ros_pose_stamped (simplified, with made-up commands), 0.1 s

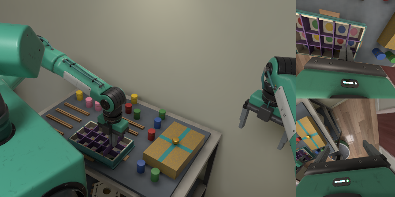R 646 -302 315, 0 0 -100, 0 -100 0, 110. L 470 155 70, 0 0 -100, 23 -97 0, 2. Base. Camera -39 -472 858, 61 55 -58, 70 -72 5
right_pose: {position: {x: 0.6461, y: -0.3019, z: 0.3154}, orientation: {x: 1.000, y: 0.000, z: -0.001, w: 0.000}}
right_gripper: {position: 0.1100}
left_pose: {position: {x: 0.4702, y: 0.1549, z: 0.0702}, orientation: {x: -0.994, y: -0.114, z: 0.002, w: 0.002}}
left_gripper: {position: 0.0021}
base: {forward: 0.0000, left: 0.0000, turn_left: 0.000}

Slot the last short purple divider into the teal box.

right_pose: {position: {x: 0.6466, y: -0.3018, z: 0.3151}, orientation: {x: 1.000, y: 0.000, z: -0.001, w: 0.001}}
left_pose: {position: {x: 0.4694, y: 0.1550, z: 0.0673}, orientation: {x: -0.994, y: -0.114, z: 0.002, w: 0.001}}
left_gripper: {position: 0.0003}
base: {forward: 0.0001, left: 0.0001, turn_left: 0.000}
